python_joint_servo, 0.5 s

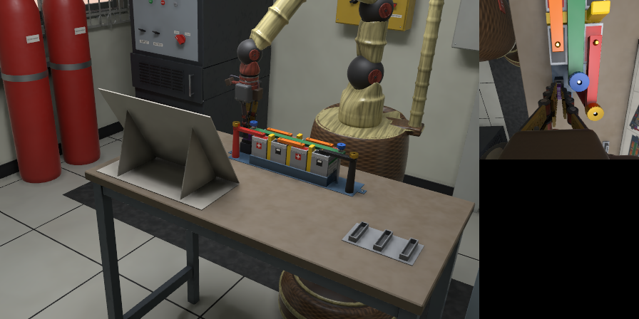R joints 42 -3 35 107 0 40 -125, 379 -302 78, -1 -1 -100, 99 -11 -1, 8. Torso joints 186. Base. Camera 1799 413 713, -80 -42 -42, -47 88 2
arm.servo_j([0.727, -0.046, 0.612, 1.863, -0.003, 0.701, -2.185])
arm.gripper.move(0.008)
torso.move(0.186)
base.move(0.000, 0.000, 0.000)

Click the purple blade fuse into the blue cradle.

arm.servo_j([0.724, -0.044, 0.612, 1.863, -0.008, 0.703, -2.178])
arm.gripper.move(0.019)
